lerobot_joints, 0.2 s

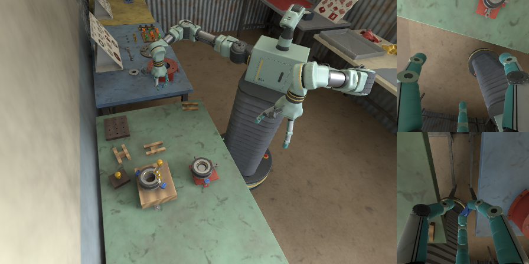R joints 70 101 -73 102 -120 104 -45, 287 -604 85, 0 0 -100, -97 -23 0, 28, tips 0 -27 146, 17 9 149, -17 9 149. L joints 122 18 -101 68 -106 126 -85, 542 108 332, 0 0 -100, 0 -100 0, 142, tips 0 82 147, 71 -41 147, -71 -41 147. Torso joints 342. Base. Camera 1198 32 928, -61 -23 -75, -43 90 7
{"right_j1.pos": 69.7, "right_j2.pos": 100.8, "right_j3.pos": -72.8, "right_j4.pos": 101.9, "right_j5.pos": -119.7, "right_j6.pos": 104.4, "right_j7.pos": -44.7, "right_grip.pos": 20, "right_thumb_x.pos": 0.0, "right_thumb_y.pos": -27.2, "right_thumb_z.pos": 146.3, "right_index_x.pos": 17.4, "right_index_y.pos": 9.1, "right_index_z.pos": 148.9, "right_middle_x.pos": -17.2, "right_middle_y.pos": 9.3, "right_middle_z.pos": 149.0, "left_j1.pos": 122.2, "left_j2.pos": 17.7, "left_j3.pos": -100.6, "left_j4.pos": 67.8, "left_j5.pos": -106.2, "left_j6.pos": 126.3, "left_j7.pos": -84.6, "left_grip.pos": 100, "left_thumb_x.pos": 0.0, "left_thumb_y.pos": 82.0, "left_thumb_z.pos": 146.6, "left_index_x.pos": 71.1, "left_index_y.pos": -41.0, "left_index_z.pos": 146.5, "left_middle_x.pos": -71.1, "left_middle_y.pos": -41.0, "left_middle_z.pos": 146.5, "t1.pos": 341.8, "forward.pos": 0.0, "left.pos": 0.0, "turn_left.pos": 0.0}

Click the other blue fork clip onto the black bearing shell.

{"right_j1.pos": 70.2, "right_j2.pos": 99.5, "right_j3.pos": -72.3, "right_j4.pos": 103.4, "right_j5.pos": -120.6, "right_j6.pos": 105.6, "right_j7.pos": -38.4, "right_grip.pos": 9, "right_thumb_x.pos": 0.0, "right_thumb_y.pos": -27.5, "right_thumb_z.pos": 146.6, "right_index_x.pos": 0.7, "right_index_y.pos": 7.8, "right_index_z.pos": 142.6, "right_middle_x.pos": -0.5, "right_middle_y.pos": 7.8, "right_middle_z.pos": 142.7, "left_j1.pos": 122.3, "left_j2.pos": 17.9, "left_j3.pos": -100.6, "left_j4.pos": 68.1, "left_j5.pos": -106.2, "left_j6.pos": 126.4, "left_j7.pos": -84.5, "left_grip.pos": 100, "left_thumb_x.pos": 0.0, "left_thumb_y.pos": 82.0, "left_thumb_z.pos": 146.6, "left_index_x.pos": 71.1, "left_index_y.pos": -41.0, "left_index_z.pos": 146.5, "left_middle_x.pos": -71.1, "left_middle_y.pos": -41.1, "left_middle_z.pos": 146.5, "t1.pos": 341.8, "forward.pos": 0.0, "left.pos": 0.0, "turn_left.pos": 0.0}
